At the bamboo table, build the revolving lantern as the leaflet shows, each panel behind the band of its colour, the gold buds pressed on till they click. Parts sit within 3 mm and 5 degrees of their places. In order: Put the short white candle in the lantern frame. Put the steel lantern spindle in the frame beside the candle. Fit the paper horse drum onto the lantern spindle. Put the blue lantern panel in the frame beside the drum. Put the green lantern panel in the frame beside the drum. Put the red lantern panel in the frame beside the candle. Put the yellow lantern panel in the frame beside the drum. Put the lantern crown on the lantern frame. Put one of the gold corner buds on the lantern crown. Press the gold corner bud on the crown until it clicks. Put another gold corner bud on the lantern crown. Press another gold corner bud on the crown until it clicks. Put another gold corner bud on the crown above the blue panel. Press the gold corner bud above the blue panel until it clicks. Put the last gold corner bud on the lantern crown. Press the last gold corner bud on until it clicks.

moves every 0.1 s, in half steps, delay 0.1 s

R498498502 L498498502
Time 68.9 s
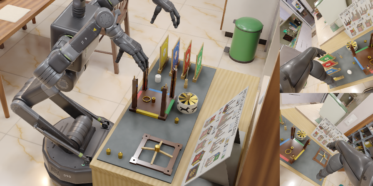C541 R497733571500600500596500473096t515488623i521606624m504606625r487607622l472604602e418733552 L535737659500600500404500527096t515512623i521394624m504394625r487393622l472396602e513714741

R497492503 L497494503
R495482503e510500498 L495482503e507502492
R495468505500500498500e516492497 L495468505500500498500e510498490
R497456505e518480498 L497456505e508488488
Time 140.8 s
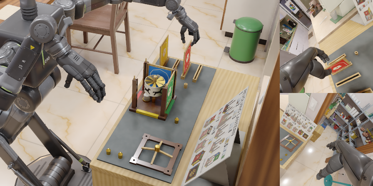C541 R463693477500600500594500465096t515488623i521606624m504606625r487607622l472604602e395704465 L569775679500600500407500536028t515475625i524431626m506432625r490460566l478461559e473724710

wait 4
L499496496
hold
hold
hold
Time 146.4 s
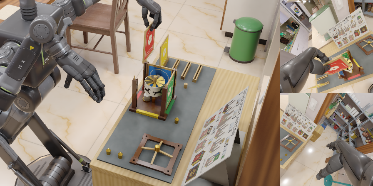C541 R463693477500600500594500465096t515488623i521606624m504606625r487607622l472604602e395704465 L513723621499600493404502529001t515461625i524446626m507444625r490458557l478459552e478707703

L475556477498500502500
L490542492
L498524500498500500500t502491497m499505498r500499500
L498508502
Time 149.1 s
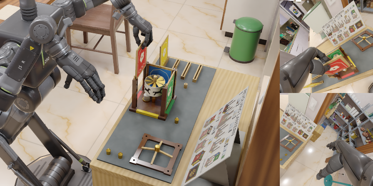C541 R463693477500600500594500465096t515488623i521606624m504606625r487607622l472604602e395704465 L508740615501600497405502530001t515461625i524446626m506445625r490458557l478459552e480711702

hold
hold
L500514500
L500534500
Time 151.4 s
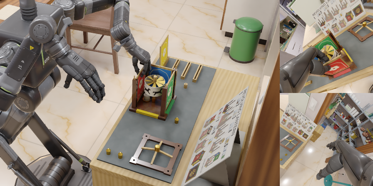C541 R463693477500600500594500465096t515488623i521606624m504606625r487607622l472604602e395704465 L508780615501600497405502530004t515463625i524444626m506443625r490458558l478459552e479726704

Lt500505500i500493500m500494500r500501501l500500501
Lt500506499i500493499r500500503
Lr500500504l501502505
Li500498500r500500504
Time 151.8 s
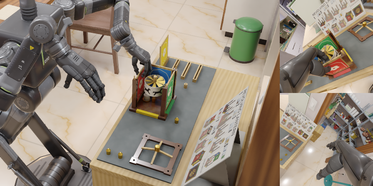C541 R463693477500600500594500465096t515488623i521606624m504606625r487607622l472604602e395704465 L508780615501600497405502530015t515468624i524438625m506438625r490458559l478459553e479726704

Lt500501500r500500503l500500503
Lr500500502l500500503
Lr500500502l500500502
Ll501501502
Lr500501501
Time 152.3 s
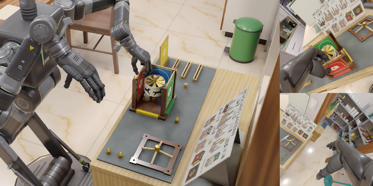C541 R463693477500600500594500465096t515488623i521606624m504606625r487607622l472604602e395704465 L508780615501600497405502530018t515470624i524437626m506437625r490459565l479461559e479726704

Lr500501501
hold
L500496500t500503500i500498499m500497500r500501501
L500480502t500505500i500495499m500494500
L501462506i500495500m500495500
L504442520
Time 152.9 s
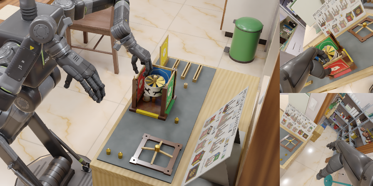C541 R463693477500600500594500465096t515488623i521606624m504606625r487607622l472604602e395704465 L509776616501600497405502530026t515474624i524433625m506432625r490460566l479461559e478724704

L511432534502502500500
L523440561
L532460583
L536484594500502502500
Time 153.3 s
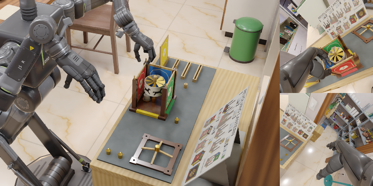C541 R463693477500600500594500465096t515488623i521606624m504606625r487607622l472604602e395704465 L513764627501600498405502531028t515474624i524432626m506432625r490460566l479461559e469720713

L537498598
L539508598500502500500
L539510596502502500500
L539512596
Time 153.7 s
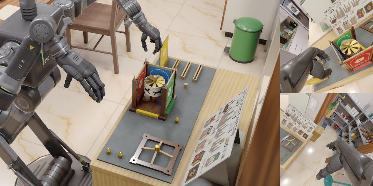C541 R462692477500600500594500465096t515488623i521606624m504606625r487607622l472604602e395704465 L521765647501600498406501533028t515474624i524432626m506432625r490460566l479461559e454720722

L539510596
L537512596500502500500
L537512596
L539512598502502500500
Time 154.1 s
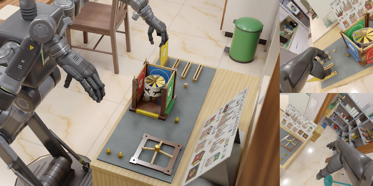C541 R462692477500600500594500465096t515488623i521606624m504606625r487607622l472604602e395704465 L530768668500600498406501534028t515474624i524432626m506432625r490460566l479461559e445719726

L539514596
L535516587502502500500e493504504
L530518573e498506502
L521520553e502504502
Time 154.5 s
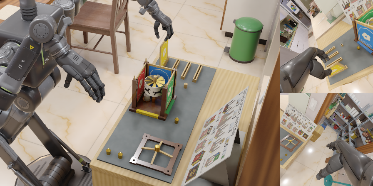C541 R462693477500600500594500465096t515488623i521606624m504606625r487607622l472604602e395705465 L537772686500600499406500535028t515474624i524432626m506432625r490460566l479461559e444720727

L513518530e504500501
L504512511e502500502
L500504502e502500502
L500498500e502500500
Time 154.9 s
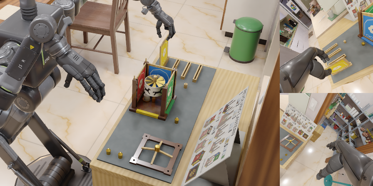C541 R463692477500600500594500465096t515488623i521606624m504606625r487607622l472604602e395704465 L539775691500600499406500535028t515474624i524432626m506432625r490460566l479461559e444720727

L500498500e502500500
Le502502500
hold
hold
hold
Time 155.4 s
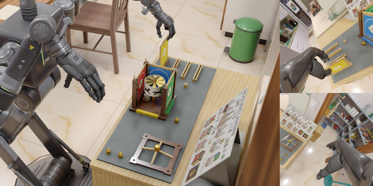C541 R462692477500600500594500465096t515488623i521606624m504606625r487607622l472604602e395704465 L539775691500600500406500535028t515474624i524432626m506432625r490460566l479461559e444720727

hold
hold
L499498496
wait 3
L500516498t500495500i500506500m500505500
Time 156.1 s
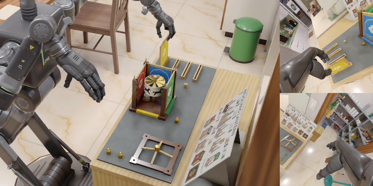C541 R462692477500600500594500465096t515488623i521606624m504606625r487607622l472604602e395704465 L539775690500600500406500535028t515474624i524432626m506432625r490460566l479461559e444720727

L501532496502502500500
L501538496t500495500i500506500m500505500
L502534498t500496500i500505500m500505500
L500520500t500496500m500504500
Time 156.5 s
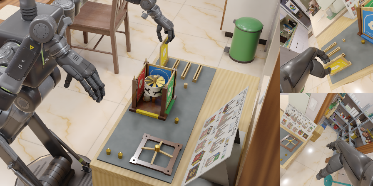C541 R463692477500600500594500465096t515488623i521606624m504606625r487607622l472604602e395704465 L540782690500600500407500536016t515469624i524438626m506438625r490460566l479461559e445720726

Lt500498499i499503499m500502499
Lt501489497i499507498m500506498r500500498l500499499
Lt500499500i500501500m500501500r500500501l500499500
Lt500497500i500502500m500502500r500500498l500499499
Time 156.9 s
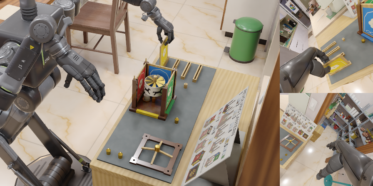C541 R462692477500600500594500465096t515488623i521606624m504606625r487607622l472604602e395704465 L539783690501600500407500536004t515462623i523444625m506443624r490460565l479461559e445720726

Lt500506501i500498500m500502501r500500501l500500501
Li500498500m500504501
Lt500504501
Lm500505500
Lt500497500i500501500m500501499
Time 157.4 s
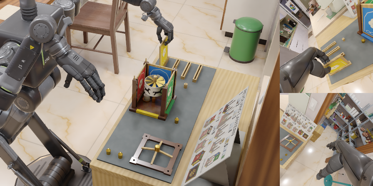C541 R462692477500600500594500465096t515488623i521606624m504606625r487607622l472604602e395704465 L539783690501600500407500536009t515468624i524441625m506446626r490460566l478461559e445720726

Lt500492498i499504499m500503498r500500497l501500498
Lt500495500i500504500m500502500r500500501l501500500
Lt500501500m500500501r500500501
Li501503501l500500501
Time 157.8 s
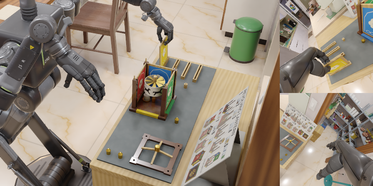C541 R462692477500600500594500465096t515488623i521606624m504606625r487607622l472604602e395704465 L539783690501600500407500536004t515465624i523445625m507447626r490460565l479461559e445720726

Li500504500
Lt500499500m500502499
Lt500494499i499501499m500504498r500500499
Lt501491498i499501499m499505498r500500497l500500497
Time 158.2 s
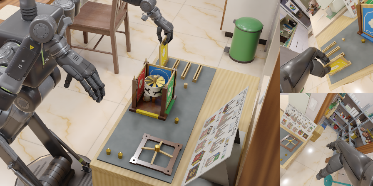C541 R462692477500600500594500465096t515488623i521606624m504606625r487607622l472604602e395704465 L539783690501600500407500536004t515467624i524448625m507448626r490460566l479461559e445720726

hold
Li500502499r500500497l501500497
L500494498t500494498m500505498r500500497l501499498
L500482498l501499498
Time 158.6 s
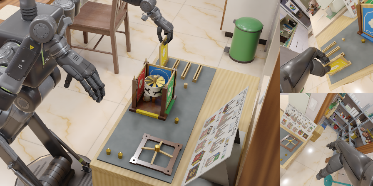C541 R462692477500600500594500465096t515488623i521606624m504606625r487607622l472604602e395704465 L539783690501600500407500536002t515464624i523447625m506448626r490460563l479461556e445720726

L500470500r500500497l500500498
L500466500l500500498
L498470498
L500480498r500499498l500499498
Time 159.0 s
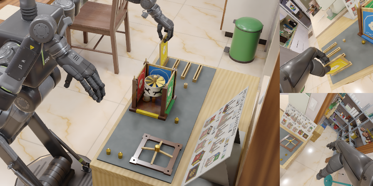C541 R462692477500600500594500465096t515488623i521606624m504606625r487607622l472604602e395704465 L540778690501600500407500536002t515465624i524448625m506449626r490460560l479460554e445720726

hold
hold
Lr500499499
hold
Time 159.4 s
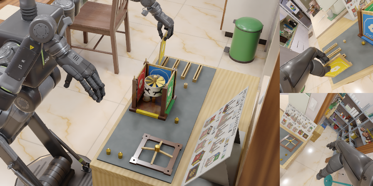C541 R462692477500600500594500465096t515488623i521606624m504606625r487607622l472604602e395704465 L540776690501600500407500536002t515465624i524447625m506449626r490459558l478459552e445720726

hold
L500478498
L500454498
L498424500
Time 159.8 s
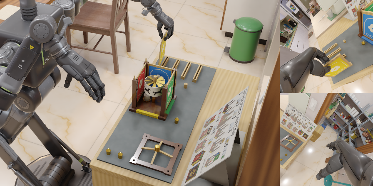C541 R463692477500600500594500465096t515488623i521606624m504606625r487607622l472604602e395704465 L540773690501600500407500536001t515464624i524447625m506449626r490458557l478459552e444720726

L498406498
L498392492500502502500
L497388484500506502500
L493394469500514500500
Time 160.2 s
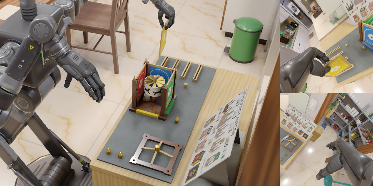C541 R462692477500600500594500465096t515488623i521606624m504606625r487607622l472604602e395704465 L539754689500600500407500537001t515464624i524447625m506449626r490458557l478459552e446719726

L489402449500524498500
L484422434500532500500
L482442424500536500500
L481460418500538498500
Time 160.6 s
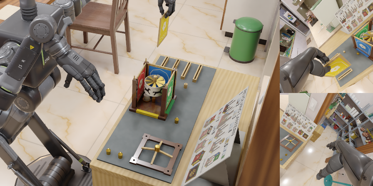C541 R462692477500600500594500465096t515488623i521606624m504606625r487607622l472604602e395704465 L537735678501600500415501553001t515464624i524447625m506449626r490458557l478459552e454718723

L480472416500540498500e531490481
L480480416502540500500e530486479
L481482418500538498500
L481482418500538498500
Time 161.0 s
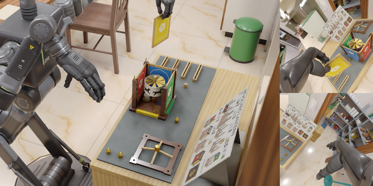C541 R463692477500600500594500465096t515488623i521606624m504606625r487607622l472604602e395704465 L533730661502600501434501575001t515464624i524447625m506449626r490458557l478459552e461716719

L481482418500540498500
L480484416500540498500
L481484418500540500500
L481482418500540500500
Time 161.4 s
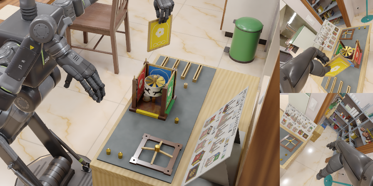C541 R463693477500600500594500465096t515488623i521606624m504606625r487607622l472604602e395704465 L529727644504600500458502591001t515464624i524447625m506449626r490458557l478459552e470714712

L481482418500540498500
L479484419500538498500e540484459
L479484419500538498500
L479482421500538498500
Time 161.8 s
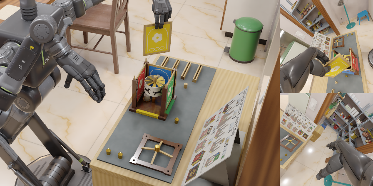C541 R463693477500600500594500465096t515488623i521606624m504606625r487607622l472604602e395704465 L525724626504600499486502599001t515464624i524447625m506449626r490458557l478459552e479711702

L479482421500538498500
L479484419500538498500
L481490420500538498500
L479500421500540498500
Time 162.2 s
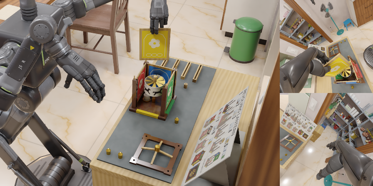C541 R463693477500600500594500465096t515488623i521606624m504606625r487607622l472604602e395704465 L520720609505600497514502599001t515464624i524447625m506449626r490458557l478459552e489709689

L480514425500538498500e531494436
L482538434500532498500
L485558450500524498500
L490558473500514500500
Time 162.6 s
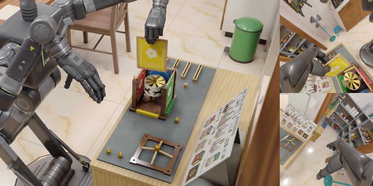C541 R463693477500600500594500465096t515488623i521606624m504606625r487607622l472604602e395705465 L517726594506600496539501592001t515464624i524447625m506449626r490458557l478459552e494710678

L496542491498506500500
L498522500
L499508504
L499500504500500500500
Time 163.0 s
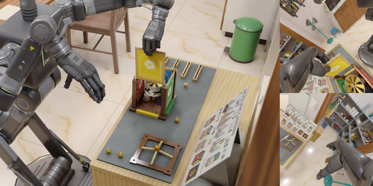C541 R463693477500600500594500465096t515488623i521606624m504606625r487607622l472604602e395705465 L516734591505600495543502590001t515464624i524447625m506449626r490458557l478459552e495714678

L498498502
hold
hold
hold
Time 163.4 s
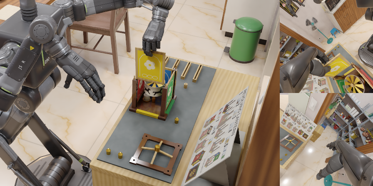C541 R463693477500600500594500465096t515488623i521606624m504606625r487607622l472604602e395705465 L516734591505600496543502590001t515464624i524447625m506449626r490458557l478459552e495714678

Lt500493498i499501500m499505497r500499500
hold
L497498505
hold
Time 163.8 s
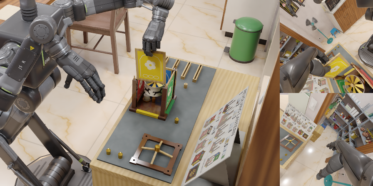C541 R463693477500600500594500465096t515488623i521606624m504606625r487607622l472604602e395705465 L516734591505600496543502590002t515464624i523446625m506449625r490458557l478459552e495714678

hold
hold
L501500504500504502500
L501500504501508506500
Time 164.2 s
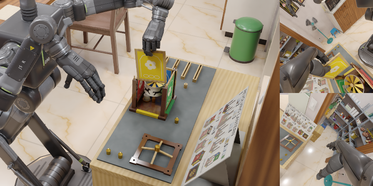C541 R463693477500600500594500465096t515488623i521606624m504606625r487607622l472604602e395705465 L516734592505600496543502590001t515464624i523446625m506449625r490458558l478459552e495714678

L503500503500510508500
L503502503499510506500
L499506504501506504500
L495510503
